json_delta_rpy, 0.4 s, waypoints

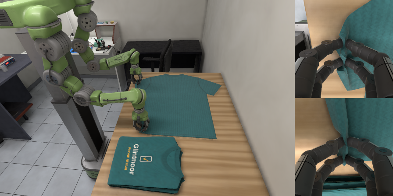R 440 -223 26, 0 0 -100, 100 -2 0, 0, tips 18 -4 147, 18 12 146, -18 8 147, -18 -8 147. L 331 268 26, 0 1 -100, 100 -2 0, 0, tips 19 8 147, 18 -8 147, -18 -8 147, -18 9 147. Base. Camera 601 -864 809, -13 76 -64, 99 11 -7

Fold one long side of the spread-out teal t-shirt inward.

{"right": {"position": {"x": 0.1, "y": 0.0, "z": 7.2}, "thumb": {"thumb_x": 0.0, "thumb_y": 31.1, "thumb_z": -21.5}, "index": {"index_x": 0.0, "index_y": -41.6, "index_z": -29.6}, "middle": {"middle_x": 0.0, "middle_y": -43.8, "middle_z": -33.3}, "ring": {"ring_x": 0.0, "ring_y": 42.0, "ring_z": -32.0}}, "left": {"position": {"x": -1.1, "y": -0.5, "z": 6.5}, "rotation": {"roll": 0.0, "pitch": 0.1, "yaw": 0.0}, "thumb": {"thumb_x": -0.2, "thumb_y": -30.9, "thumb_z": -20.3}, "index": {"index_x": 0.0, "index_y": 42.7, "index_z": -32.5}, "middle": {"middle_x": 0.0, "middle_y": 41.8, "middle_z": -31.5}, "ring": {"ring_x": 0.0, "ring_y": -43.9, "ring_z": -33.1}}, "base": {"forward": 0.2, "left": 0.0, "turn_left": 0.0}}
